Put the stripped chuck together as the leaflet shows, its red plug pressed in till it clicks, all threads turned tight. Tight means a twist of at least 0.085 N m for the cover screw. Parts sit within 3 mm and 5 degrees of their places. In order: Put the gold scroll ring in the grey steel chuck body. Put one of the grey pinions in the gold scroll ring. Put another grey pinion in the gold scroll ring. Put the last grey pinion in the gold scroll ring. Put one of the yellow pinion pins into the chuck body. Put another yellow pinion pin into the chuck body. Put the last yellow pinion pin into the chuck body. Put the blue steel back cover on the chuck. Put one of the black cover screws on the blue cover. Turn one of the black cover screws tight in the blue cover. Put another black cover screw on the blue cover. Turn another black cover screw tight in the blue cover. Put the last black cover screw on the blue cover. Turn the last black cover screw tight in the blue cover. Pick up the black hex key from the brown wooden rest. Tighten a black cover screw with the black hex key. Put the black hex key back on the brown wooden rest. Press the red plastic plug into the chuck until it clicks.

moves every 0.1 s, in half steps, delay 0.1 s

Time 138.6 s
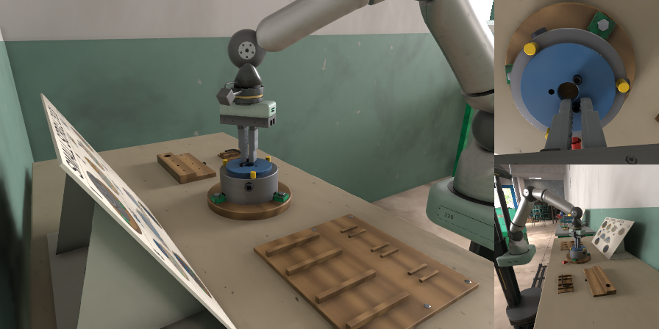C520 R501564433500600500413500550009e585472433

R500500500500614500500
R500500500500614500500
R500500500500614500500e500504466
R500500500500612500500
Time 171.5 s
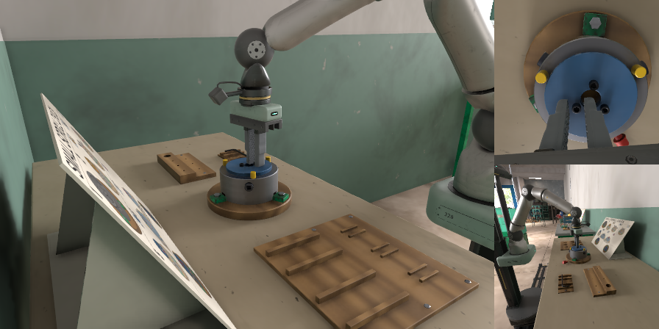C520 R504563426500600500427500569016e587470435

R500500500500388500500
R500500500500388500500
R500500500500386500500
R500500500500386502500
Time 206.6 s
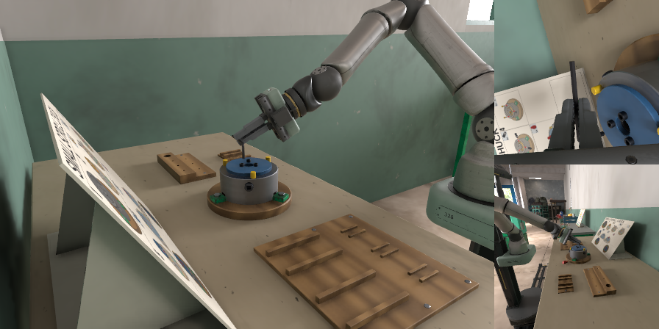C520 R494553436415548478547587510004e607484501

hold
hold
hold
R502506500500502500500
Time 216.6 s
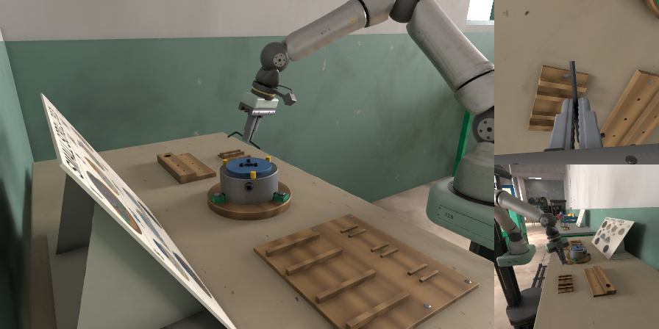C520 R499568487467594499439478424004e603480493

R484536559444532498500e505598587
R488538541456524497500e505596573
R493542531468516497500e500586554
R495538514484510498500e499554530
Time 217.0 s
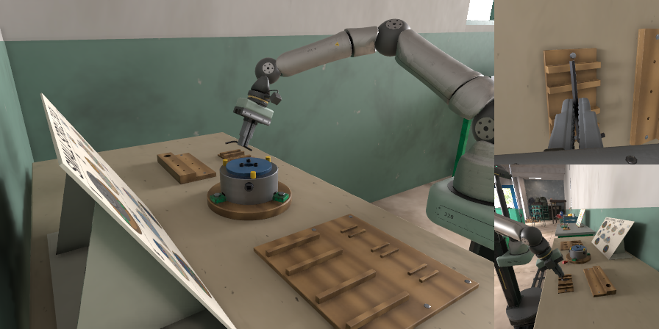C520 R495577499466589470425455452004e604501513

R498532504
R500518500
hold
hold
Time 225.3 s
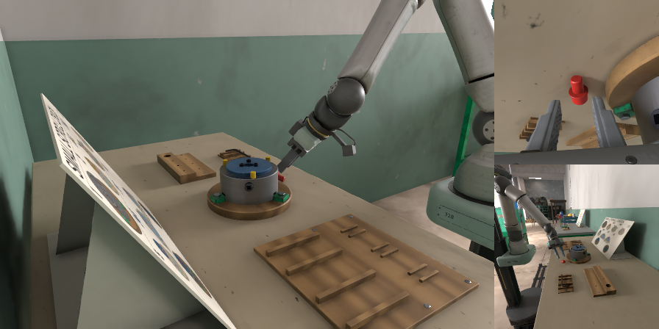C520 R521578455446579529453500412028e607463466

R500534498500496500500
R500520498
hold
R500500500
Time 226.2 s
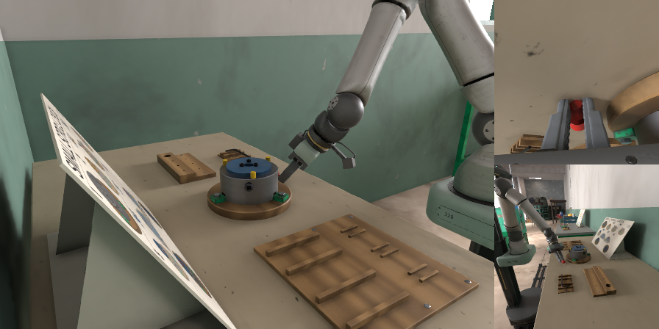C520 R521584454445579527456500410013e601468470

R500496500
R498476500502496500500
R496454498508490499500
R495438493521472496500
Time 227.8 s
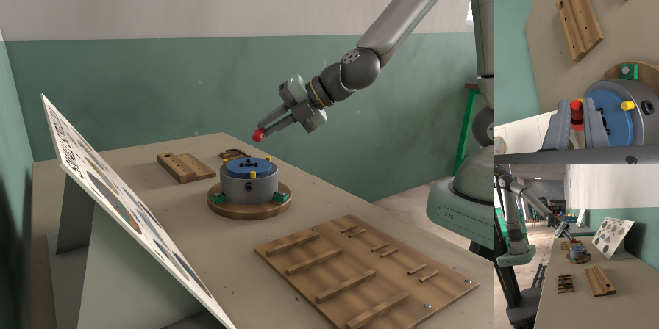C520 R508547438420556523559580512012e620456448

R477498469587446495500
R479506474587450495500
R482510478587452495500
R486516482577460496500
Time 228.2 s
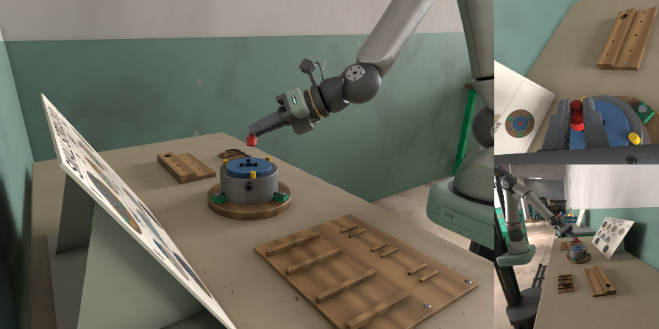C520 R502547431412543521539539584012e612458449

R489524487563470496500
R493530491538482498500e457520512
R496532496518492500500e462520514
R500520500e479512508
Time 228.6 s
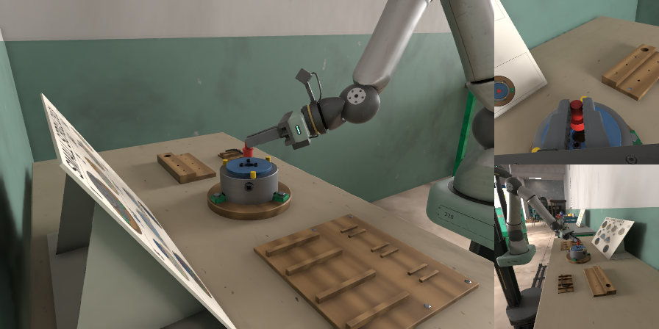C520 R500552428409537519521502598012e603461450

R500506498
hold
hold
R500502500500500498500
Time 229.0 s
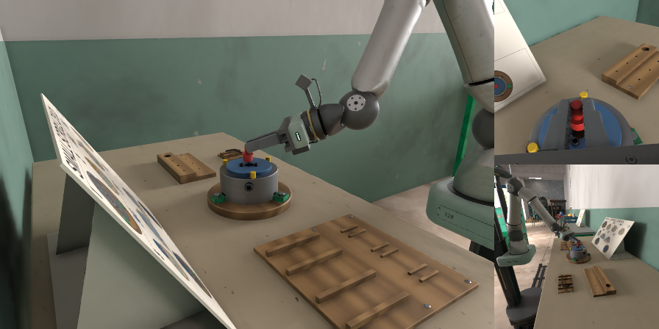C520 R500554428409536519520500598012e600463451

R500504500
R500512500
R500520500
R500524500
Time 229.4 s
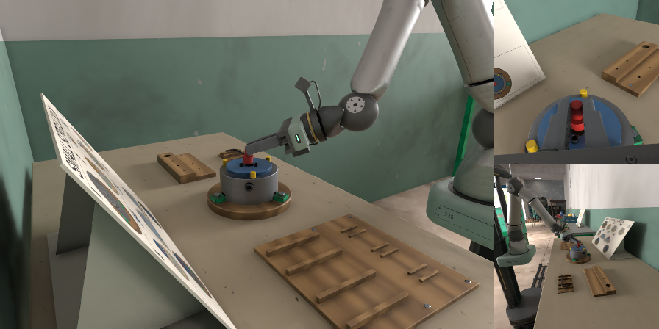C520 R500556428409537519520500598012e599463451

R502524500
R500526500
hold
hold
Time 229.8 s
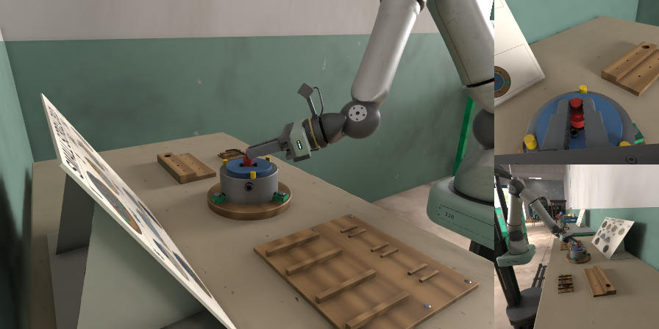C520 R501558428408534520521499598013e596465452

hold
R496508502
R496498502
R498488502
R500480500
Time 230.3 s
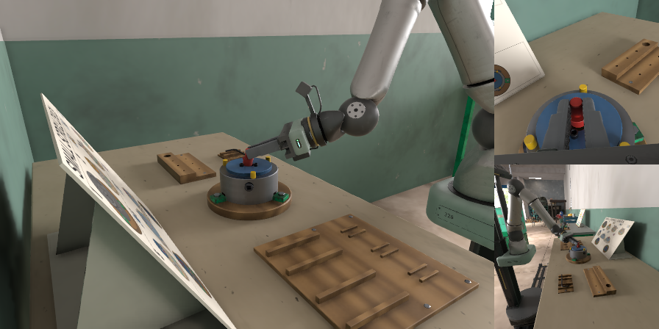C520 R500557428409537519520500598013e597465451

R500486498
hold
hold
hold
R502502500498500496500
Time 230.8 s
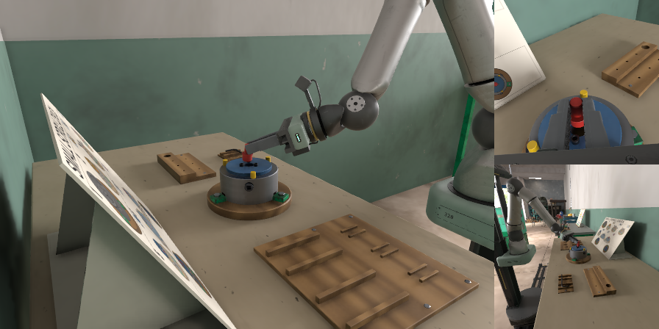C520 R500555428409537519520500598013e600463450

R502506500499500492500
R502512500
R500520500
R500524500
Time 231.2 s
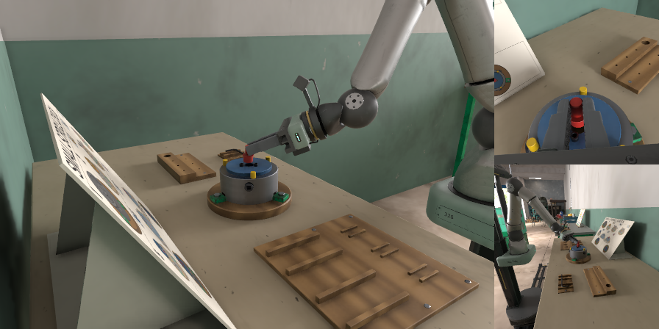C520 R501556428410540519520500598013e600463450

R500522500
R500514500e485510510
hold
hold
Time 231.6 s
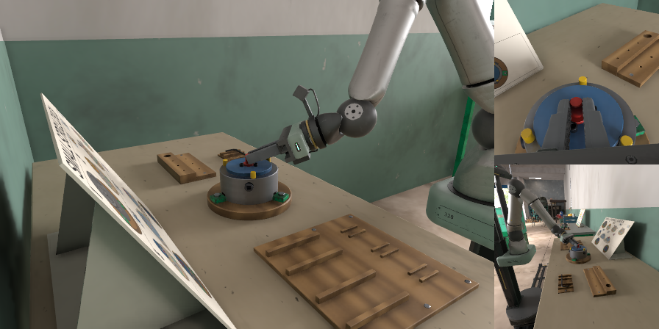C520 R501560428410540519520500598012e596465452

hold
R500506500
R500510500
R500514500
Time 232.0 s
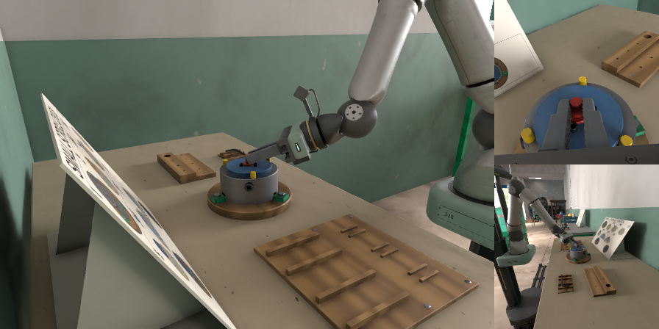C520 R501561428410539519520500598012e596465452

R500518500
R500520500
R500522500
hold
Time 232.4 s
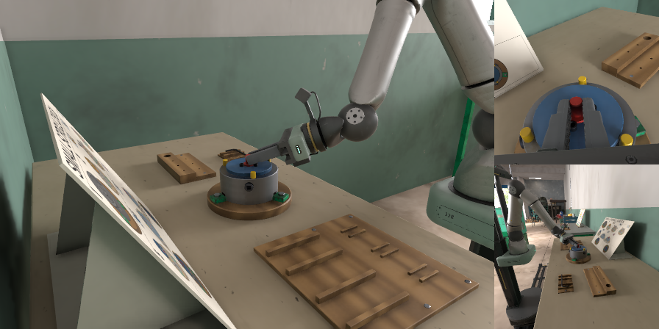C520 R501561428409538519521500598013e594466453

hold
R500514500
R500508500
R500502500
R500496500
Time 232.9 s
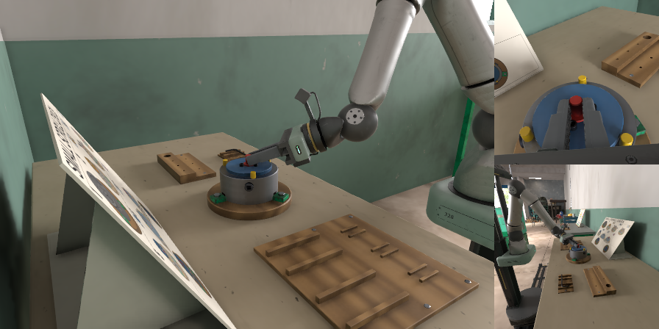C520 R501561428410538519521500598012e595466452

R500494500
hold
hold
R500494500500500502540
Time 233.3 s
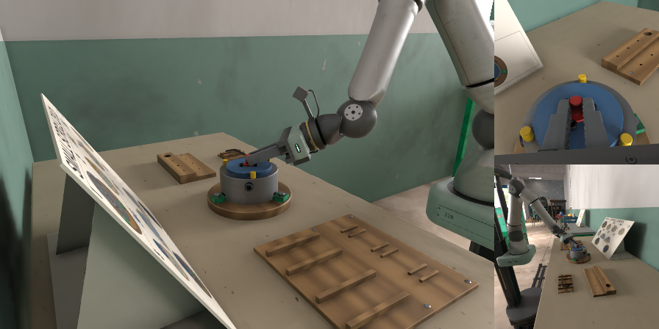C520 R501561428411541519520500598012e596465452

R500494500500500502540
R500500500500500500540
R500502500502500500528
hold
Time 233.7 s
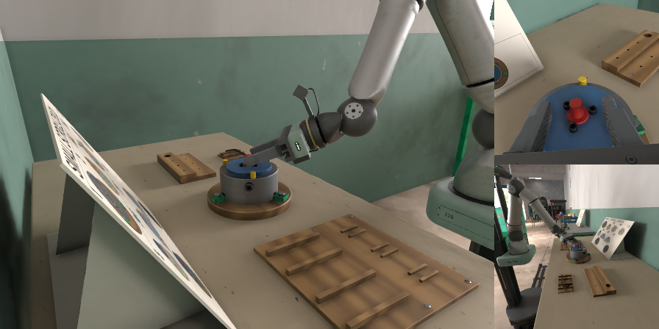C520 R501560428410541518520500598067e596465452

R500502500500500500500
R500490500
R500470500
R510446499
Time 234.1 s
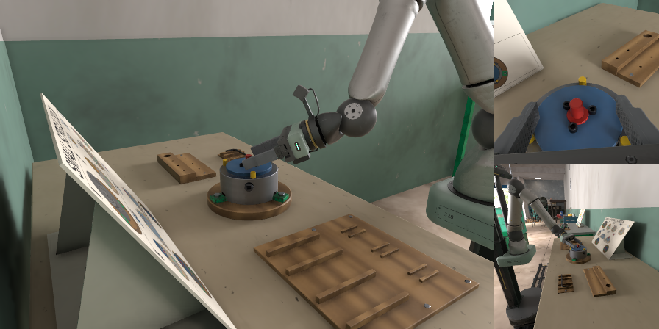C520 R501560428410540519520500598081e597465452

R523430494
R537424492
R547426491
R547434491
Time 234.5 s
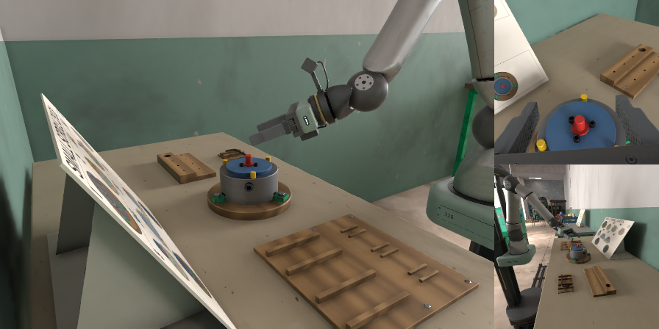C520 R505545427410540519520500598081e614457445

R539444490
R525464495
R510484499
hold
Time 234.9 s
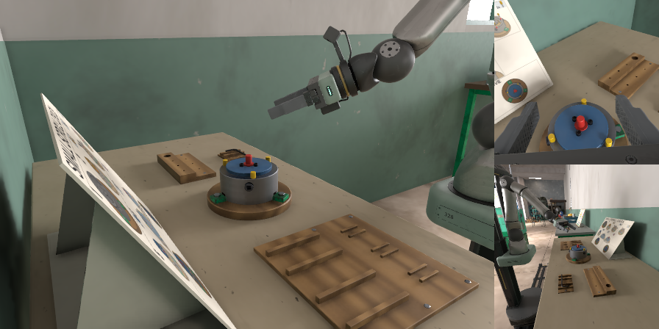C520 R514533425410540519520500598081e634453436

hold
hold
hold
hold
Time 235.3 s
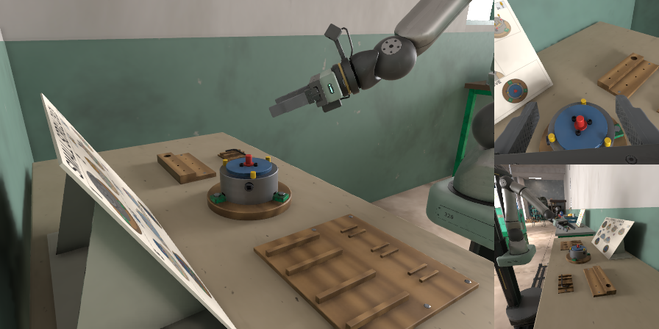C520 R514533425410540519520500598081e634453436

hold
hold
hold
hold
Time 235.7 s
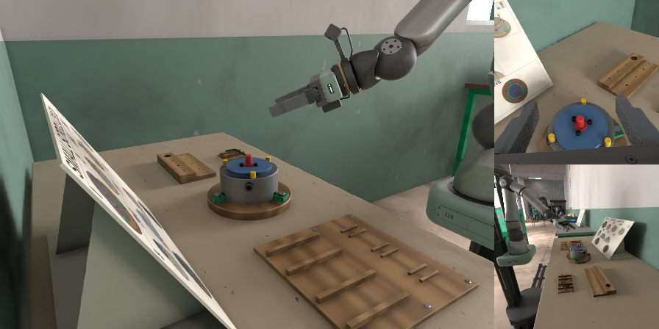C520 R514533425410540519520500598081e634453436

hold
hold
hold
hold
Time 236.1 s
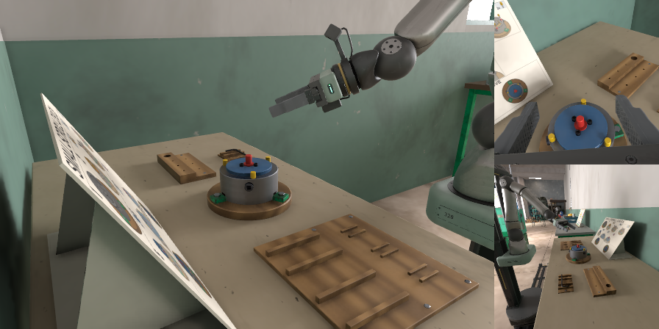C520 R514533425410540519520500598081e634453436

done
